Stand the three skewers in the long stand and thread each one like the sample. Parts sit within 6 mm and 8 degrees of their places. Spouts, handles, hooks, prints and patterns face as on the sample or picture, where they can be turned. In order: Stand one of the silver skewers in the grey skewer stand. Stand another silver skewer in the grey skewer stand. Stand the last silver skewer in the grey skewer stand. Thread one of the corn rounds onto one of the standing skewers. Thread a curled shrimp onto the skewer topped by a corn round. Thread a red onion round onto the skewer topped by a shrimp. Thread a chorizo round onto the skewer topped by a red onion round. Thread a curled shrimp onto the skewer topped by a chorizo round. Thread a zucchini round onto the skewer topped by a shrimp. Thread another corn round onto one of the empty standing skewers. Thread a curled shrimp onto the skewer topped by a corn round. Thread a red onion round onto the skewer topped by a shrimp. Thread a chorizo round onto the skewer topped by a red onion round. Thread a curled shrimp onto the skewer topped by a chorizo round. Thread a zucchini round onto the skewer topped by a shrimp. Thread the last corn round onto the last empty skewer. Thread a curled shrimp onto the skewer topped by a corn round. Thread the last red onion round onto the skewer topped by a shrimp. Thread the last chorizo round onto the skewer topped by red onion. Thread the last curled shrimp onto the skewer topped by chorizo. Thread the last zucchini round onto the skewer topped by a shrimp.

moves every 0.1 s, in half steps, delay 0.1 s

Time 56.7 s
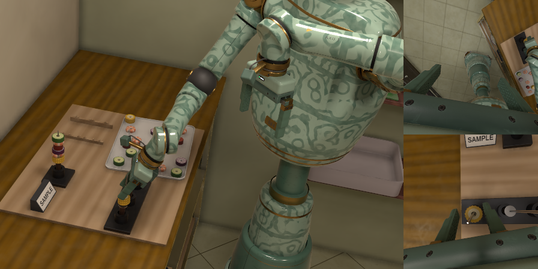C533 R475785602451587501501499600047e527726668 L554681541501600500442500582110e623627522

hold
hold
R501508502
R501518502
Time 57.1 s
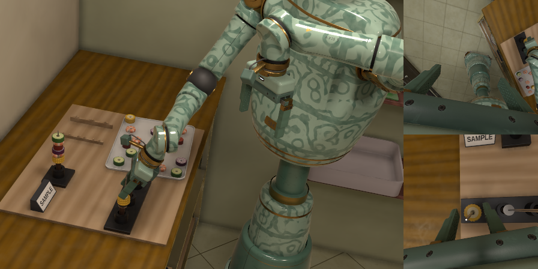C533 R475785602451587501501499600047e527726668 L554681541501600500442500582110e623627522

R501530502
R501534502
R501530502
R501522502
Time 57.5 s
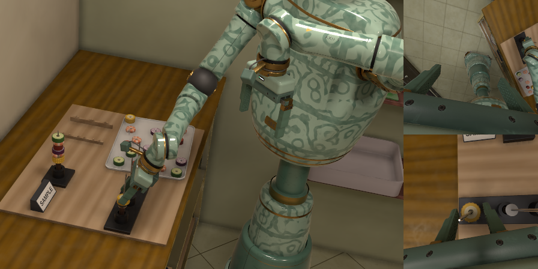C533 R476792603451587501501499600047e528726667 L554681541501600500442500582110e623627522

R500512500
hold
hold
R503500500500500500492
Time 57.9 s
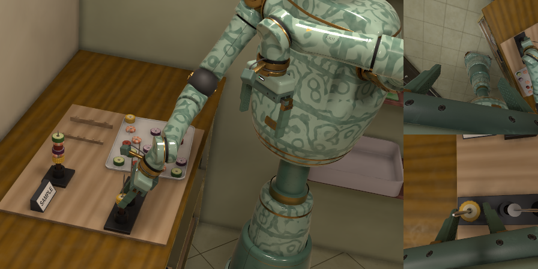C533 R475794603451587501501499600047e528726666 L554681541501600500442500582110e623627522

hold
R501500502500500500492
hold
R500498503500500500492
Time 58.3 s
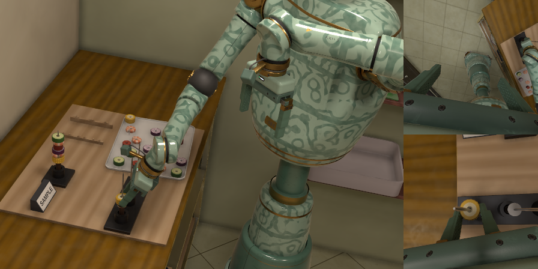C533 R476794603451587501501499600033e528726666 L554681541501600500442500582110e623627522

hold
R500498500500500500492
hold
R499500498
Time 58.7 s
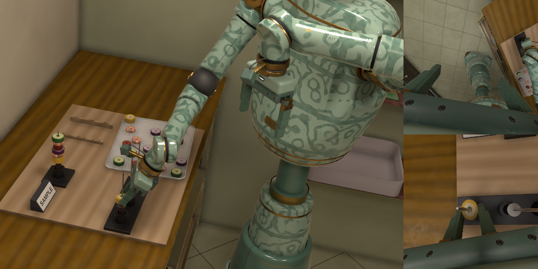C533 R476794603451587501501499600027e528726667 L554681541501600500442500582110e623627522

R496500498500500500492
hold
R497500500500500500492
hold
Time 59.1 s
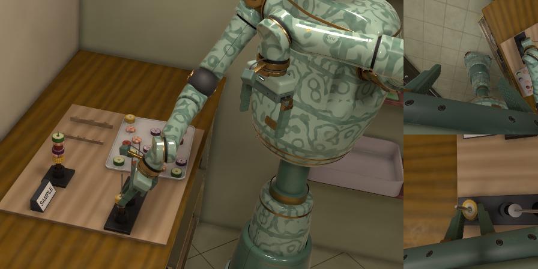C533 R475794603451587501501499600025e528726666 L554681541501600500442500582110e623627522

hold
R504502499
R510504499
R510508499
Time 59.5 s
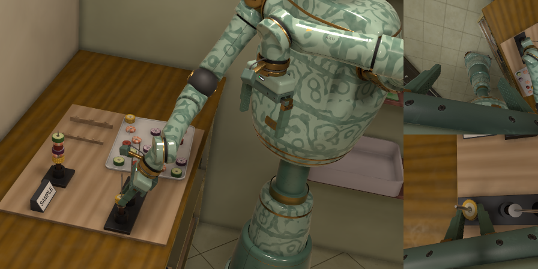C533 R475794602451587501501499600025e528726666 L554681541501600500442500582110e623627522

R507514502
R505520503
R504526502
R503530503
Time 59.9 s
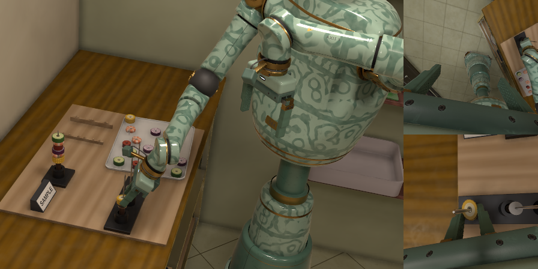C533 R476794602450586501501500600025e528726666 L554681541501600500442500582110e623627522

R503530503
hold
hold
R504520505
hold
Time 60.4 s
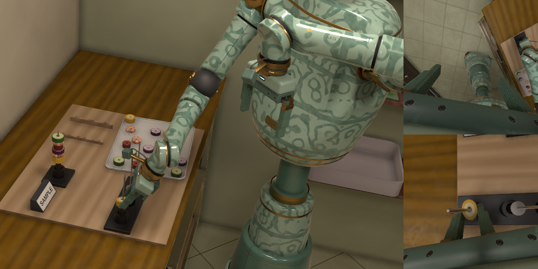C533 R476796602449586501501500600025e529726665 L554681541501600500442500582110e623627522

hold
R504518505500502500500
R504514505499502506500
R504508505501500504500
R503504503502500499523
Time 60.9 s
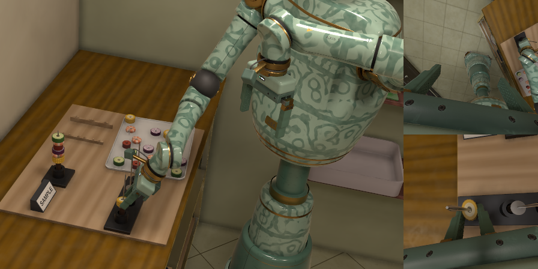C533 R476796602446584501502500600025e529726665 L554681541501600500442500582110e623627522

hold
hold
hold
R503494500
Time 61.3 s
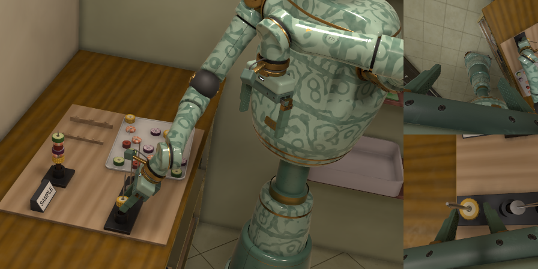C533 R476797603447585502502499600048e529727665 L554681541501600500442500582110e623627522

R508484501
R518472503
R533458514500498500500
R544452531500494500500
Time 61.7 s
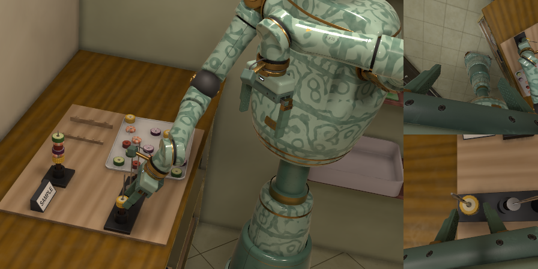C533 R479793603447585501501499600048e530728667 L554681541501600500442500582110e623627522

R543474561500490500500
R535500588502486499500
R530516602500482497500
R530520602500482497500
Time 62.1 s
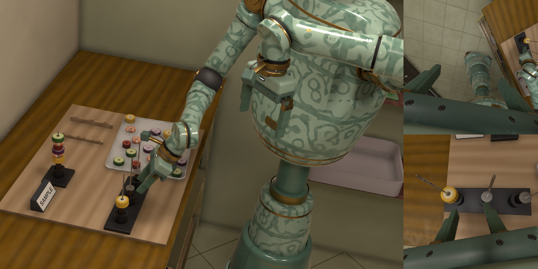C533 R488788617448585497493499600048e533733684 L554681541501600501442500582110e623627522

R530520602500482497500
R529520601502482499500
R529520601502484499500
R529520601500484497500
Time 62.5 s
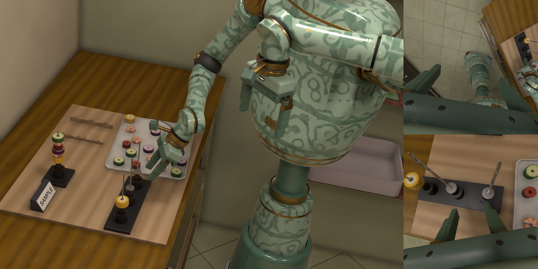C533 R494792638450586490479499598048e533730709 L554681541501600500442500582110e623627522

R526518603500482497500
R525520602500482497500
R524526597500482497500
R520532590500484497500
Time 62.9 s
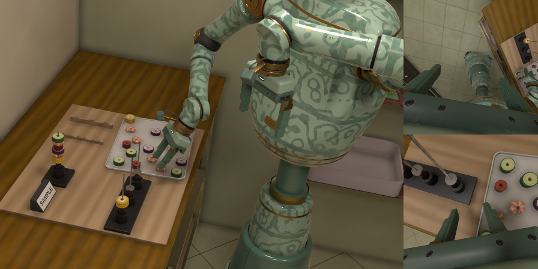C533 R500796659453587484467500594048e532719730 L554681541501600500442500582110e623627522

R515534565500488497500
R509530536502492499500
R504518515
R503506503500498500500
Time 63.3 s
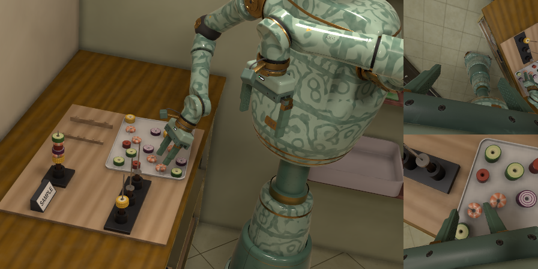C533 R503803671456588480459500591048e532712739 L554681541501600500442500582110e623627522

R501500502
hold
R500502500
R499508498
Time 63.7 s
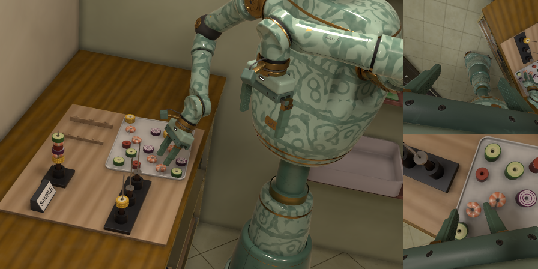C533 R503803671456587480459500591048e532711739 L554681541501600500442500582110e623627522

R499516498
R498528501
R498536501501500502500
R500532500
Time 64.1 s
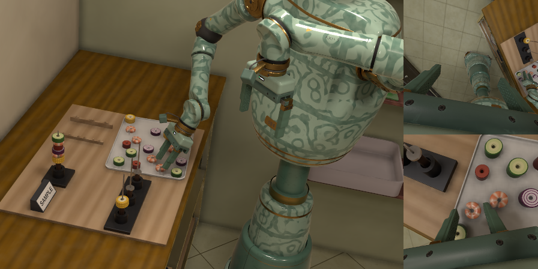C533 R502808671456587480459500591048e533713738 L554681541501600500442500582110e623627522

R500520500501500502496
R500510500
R498504501500500500496
hold
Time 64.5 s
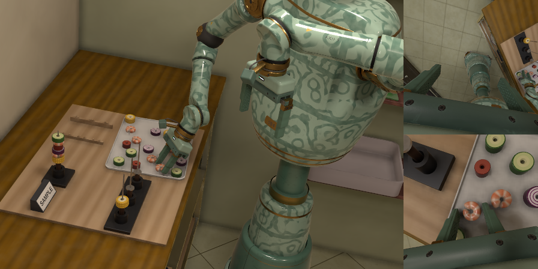C533 R502812671455587481459499591040e534716735 L554681541501600500442500582110e623627522

R500500500500500500496
hold
R502500499500500500496
hold
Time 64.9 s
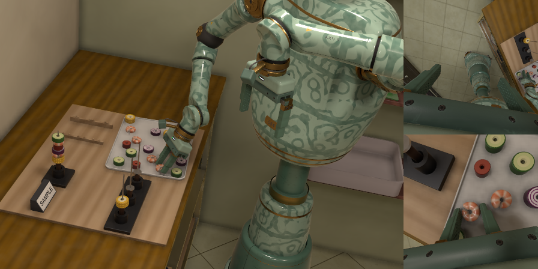C533 R502812671455587481459499591035e534716735 L554681541501600500442500582110e623627522

R501500502500500500496
R501500502500500500505
hold
R500500500500500500505
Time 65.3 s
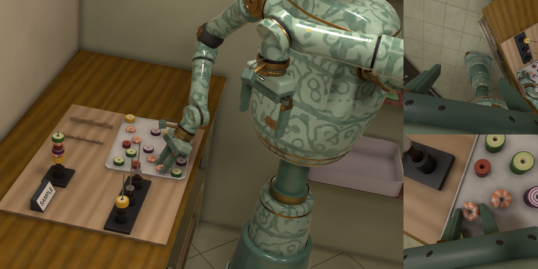C533 R502812671455587480459499591033e534716735 L554681541501600500442500582110e623627522

R500496500
R500480500
R499460498
R494434487500504500500
R488412471500508500500
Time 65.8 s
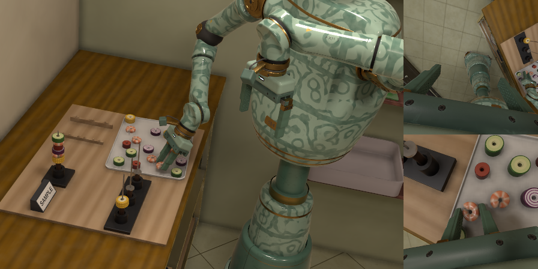C533 R502808671455587481459499591032e533714737 L554681541501600500442500582110e623627522

R483402457500510500500
R479402450500512500500
R477402444500514500500
R478402443500516500500
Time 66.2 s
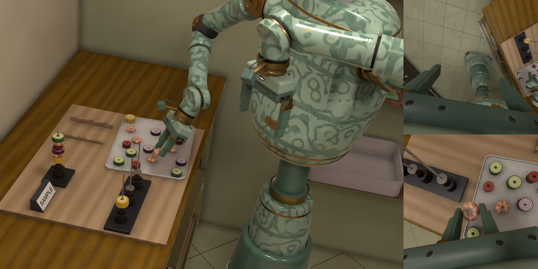C533 R499789663454587484465499594032e529711737 L554681541501600500442500582110e623627522

R477404441500516500500
R474410438500514500500
R470424426501516502500
R467444413501516502500
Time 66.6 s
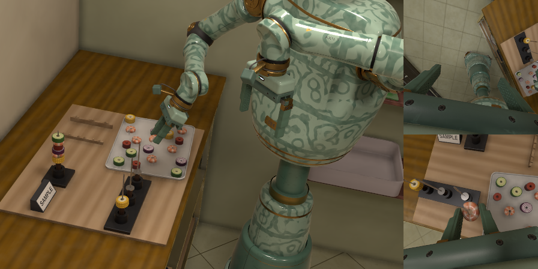C533 R494768651453587488475499597032e525716728 L554681541501600500442500582110e623627522

R463470403501516502500
R460492398498516501500
R460506395498514501500
R461512397498514501500
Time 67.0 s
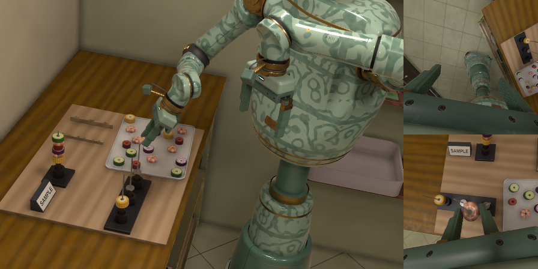C533 R486761631451587495487499599032e523725704 L554681541501600500442500582110e623627522

R462514399500514503500
R463514403500512503500
R470510423498510501500
R479506450498506501500
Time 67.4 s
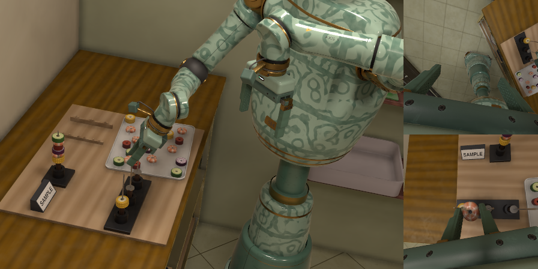C533 R478764609451587500498499600032e521724679 L554681541501600500442500582110e623627522

R491504476
R498502494500500500500
hold
hold
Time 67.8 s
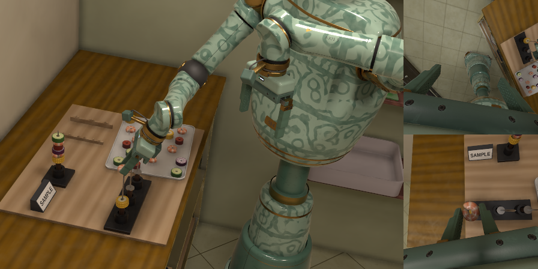C533 R475765602451587501501499600032e520722671 L554681541501600500442500582110e623627522

R500510503
R499520506498502501500
R499528506
R500532503
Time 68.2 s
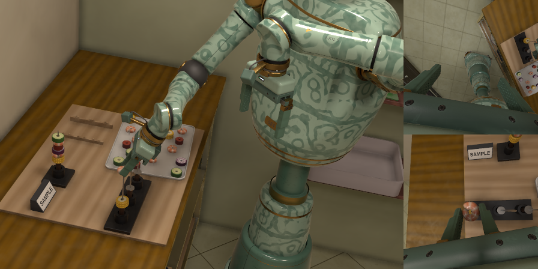C533 R475767602451587501501499600032e520722671 L554681541501600500442500582110e623627522

R500548500
R501568502
R501580502
R501580502
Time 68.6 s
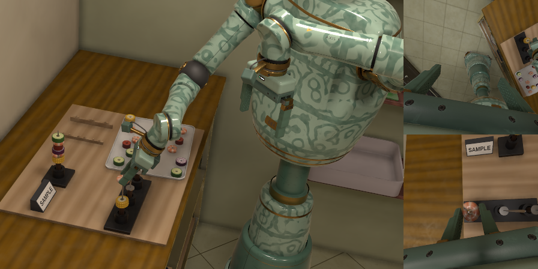C533 R475777603450587501502500600032e521723671 L554681541501600500442500582110e623627522

R501570502
R501554502
R501530502
R501512502
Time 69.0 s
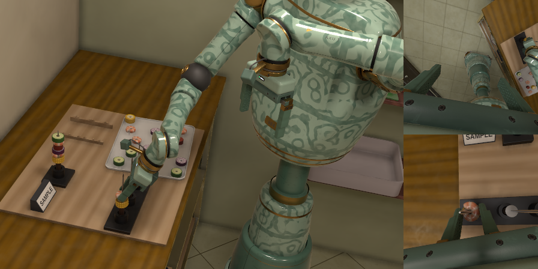C533 R475790603450587501502500600032e523723668 L554681541501600500442500582110e623627522

hold
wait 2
R501504502502500499516
hold
hold
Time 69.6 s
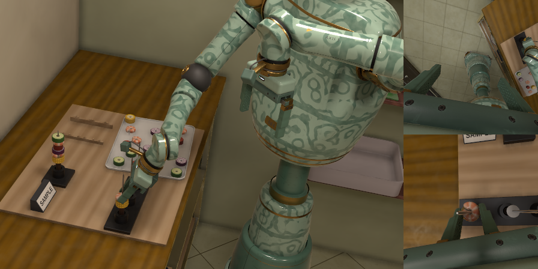C533 R475791603450586501502500600037e523723668 L554681541501600500442500582110e623627522

hold
R503498500
R511484501
R521468503
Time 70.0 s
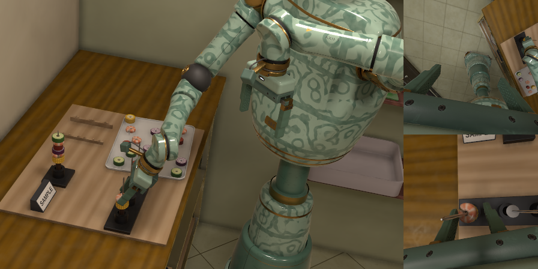C533 R475791603450587502502499600048e523723668 L554681541501600500442500582110e623627522

R537454516
R548454536500498500500
R549478566500496500500
R547506591500494500497
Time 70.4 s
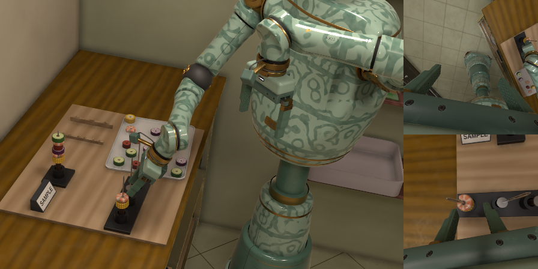C533 R482783606450587501501500600048e524726675 L554681541501600500442500582110e623627522

R546522602502494499500
R546524605502494499500
R547524604500496500500
R546524602500494500500
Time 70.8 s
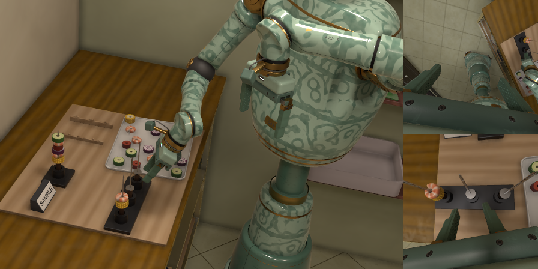C533 R492786626451587499496500600045e528729697 L554681541501600500442500582110e623627522

R546524602502494499500
R546524602502494499500
R546522602500494500500
R548522601500494500500
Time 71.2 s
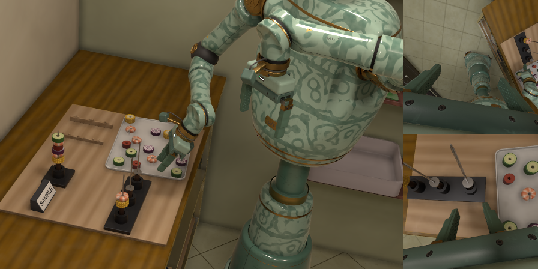C533 R502790647451587496492499600045e531725719 L554681541501600500442500582110e623627522

R546522599
R546526599500494500500
R545530598500494500500
R541536590502494499500
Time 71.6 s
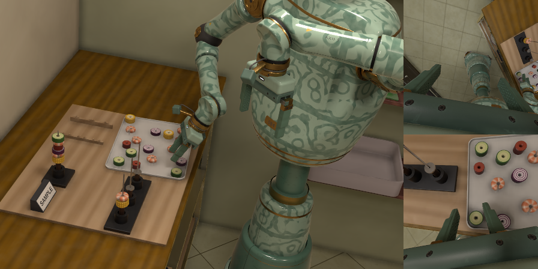C533 R512795668451587494488500599045e533715735 L554681541501600500442500582110e623627522

R529536567
R519532539501496502500
R510520518
hold
